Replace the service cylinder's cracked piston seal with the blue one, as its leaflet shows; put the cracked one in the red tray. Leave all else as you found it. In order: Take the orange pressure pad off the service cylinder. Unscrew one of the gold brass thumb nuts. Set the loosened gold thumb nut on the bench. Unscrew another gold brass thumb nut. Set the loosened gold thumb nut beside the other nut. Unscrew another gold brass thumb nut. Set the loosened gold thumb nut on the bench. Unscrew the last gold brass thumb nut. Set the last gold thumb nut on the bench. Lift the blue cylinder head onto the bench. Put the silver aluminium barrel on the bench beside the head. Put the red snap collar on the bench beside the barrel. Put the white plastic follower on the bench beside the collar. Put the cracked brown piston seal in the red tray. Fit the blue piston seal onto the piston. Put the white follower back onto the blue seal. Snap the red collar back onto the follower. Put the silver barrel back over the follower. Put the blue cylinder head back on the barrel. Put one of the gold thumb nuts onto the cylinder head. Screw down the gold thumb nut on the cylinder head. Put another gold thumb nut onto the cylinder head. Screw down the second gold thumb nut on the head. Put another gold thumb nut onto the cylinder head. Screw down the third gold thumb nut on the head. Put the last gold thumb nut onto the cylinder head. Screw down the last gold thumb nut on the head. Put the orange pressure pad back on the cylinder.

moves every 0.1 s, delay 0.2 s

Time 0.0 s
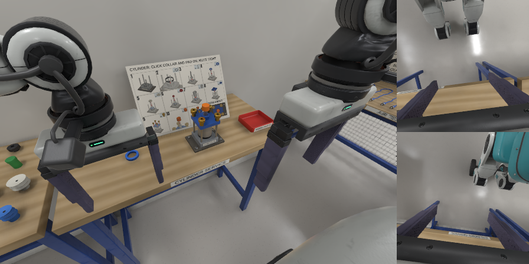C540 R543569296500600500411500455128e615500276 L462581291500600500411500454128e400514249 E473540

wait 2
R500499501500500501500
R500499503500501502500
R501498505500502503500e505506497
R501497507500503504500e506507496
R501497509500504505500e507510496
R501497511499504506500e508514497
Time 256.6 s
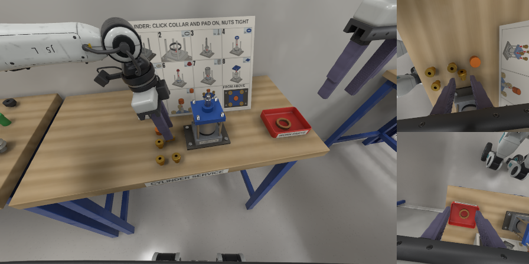C551 R580561325500600500402500481062e620510263 L477597326518598502486500599037e399524288 E500550

hold
L500504500
L499509500
L499514499
L500516499
L501513500
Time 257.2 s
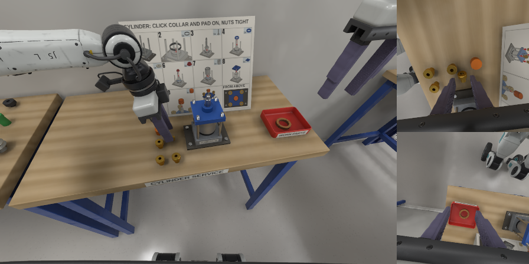C551 R580561325500600500402500481062e620510263 L476600325518598503485500599037e398525288 E500550

L500509500
hold
hold
L500500501500500500463
hold
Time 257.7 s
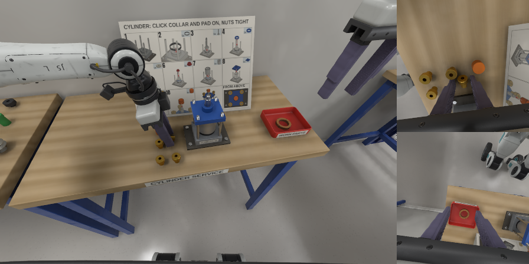C551 R580561325500600500402500481062e620510263 L476605325519598503485500599037e398528288 E500550

hold
hold
hold
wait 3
L500491500
L500481500
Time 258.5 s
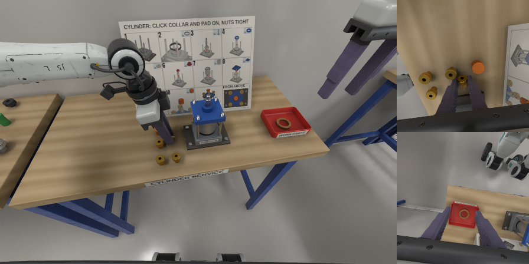C551 R580561325500600500402500481062e620510263 L476606326519598502485500599024e398528288 E500550

L500475500
L500475499500501500500
L498481499500505502500
L495490499500509504500
L492496498499513504500
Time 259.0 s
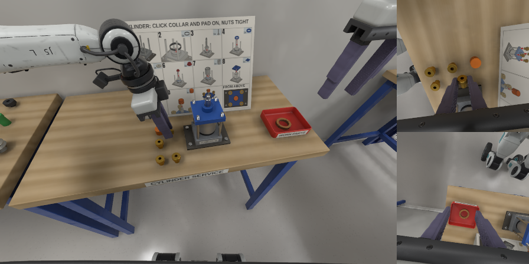C551 R580561325500600500402500481062e620510263 L476596325519598503485500599024e398524287 E500550

L490498498499515504500
L490500498500517505500
L490501498501519505500
L490502498502521505500
L489502498502522505500
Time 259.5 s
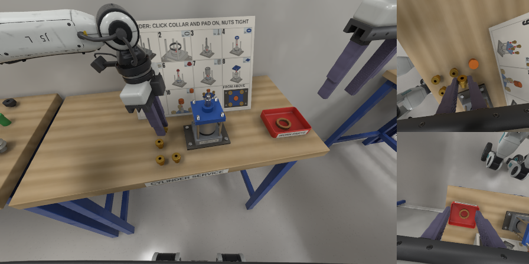C551 R580561325500600500402500481062e620510263 L472593324511599498510500599024e399522288 E500550

L489502498502523506500
L490502499503524506500
L490503500504526506500e500495499
L490503500504526506500
L490502500505527506500
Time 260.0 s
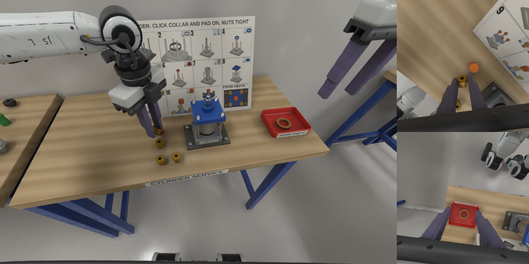C551 R580561325500600500402500481062e620510263 L466594323500600500551500586024e400522288 E500550

L490502501507527506500
L491503502508527505500
L492503502508528505500
L492503502510528504500
L492502502511527503500
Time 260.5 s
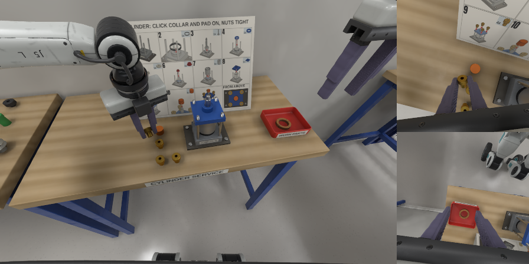C551 R580561325500600500402500481062e620510263 L461596324493599514586500550024e397521286 E500550

L493502501512527502500
L494502502513527501500e476503479
L495503502513526500500
L496502502514525498500
L496502502515523496500
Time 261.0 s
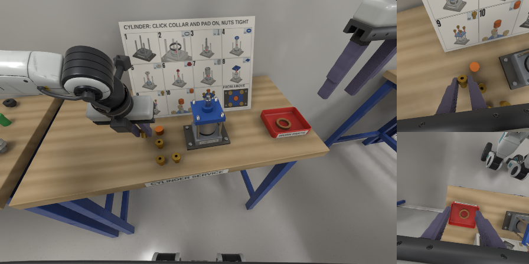C551 R580561325500600500402500481062e620510263 L457598325500593537600500500024e386523278 E500550

L496502501516522495500
L497501501516521493500
L497501501517520492500
L497501500517518490500
L498500500517516489500
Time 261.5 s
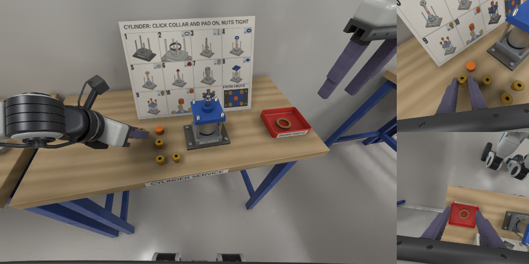C551 R580561325500600500402500481062e620510263 L455599326527578556590499457024e369532257 E500550

L498499501516512488500
L499500501514509488500
L500501499511507490500
L500506498505505495500
Re500500500 L500510498e500510497
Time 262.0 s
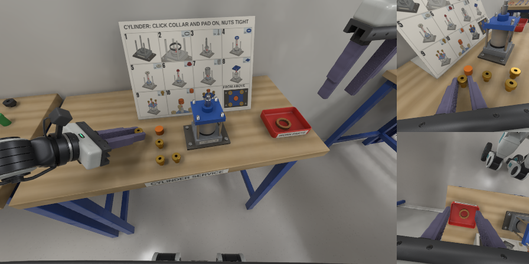C551 R580561325500600500402500481062e620510263 L454599326556550566576500435024e362539236 E500550

L501510500e502513499
L500510500e501512498
L499507500
hold
hold
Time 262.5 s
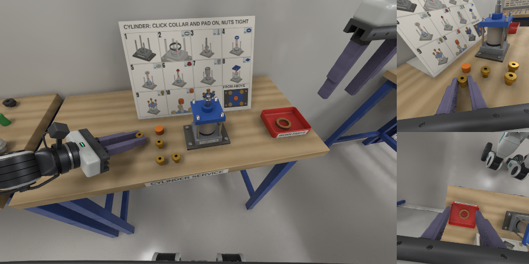C551 R580560325500600500402500481062e620510263 L454603326561545565573500432024e362544234 E500550

L500500500500500500513
hold
hold
hold
hold
hold
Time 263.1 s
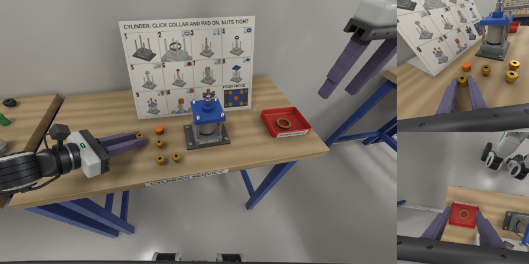C551 R580560325500600500402500481062e620510263 L454604326561545565573500432027e362544234 E500550

hold
L500498500
L500494500
L500491501499500501500
L500490501498502503500
L500490500497503504500
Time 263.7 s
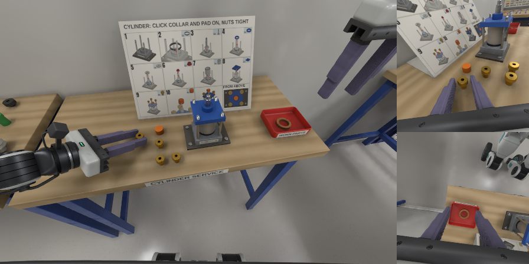C551 R580560325500600500402500481062e620510263 L454602326561545565573500432037e362544234 E500550

L501490499496503504500
L502490499493505506500
L503487499491508509500
L504485498489510512500
L503484498488511515500
